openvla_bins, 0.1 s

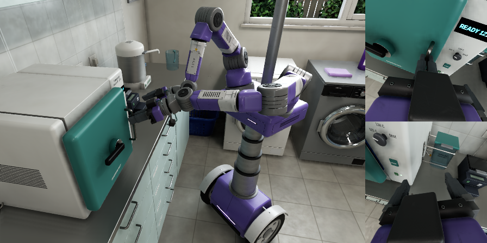R -173 -74 1118, -90 35 25, -13 -77 62, 94. L -194 -9 921, -93 33 14, -6 -54 84, 9. Camera 737, -1 -84 -54

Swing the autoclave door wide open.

128 128 128 128 128 128 254 133 129 126 128 128 128 0
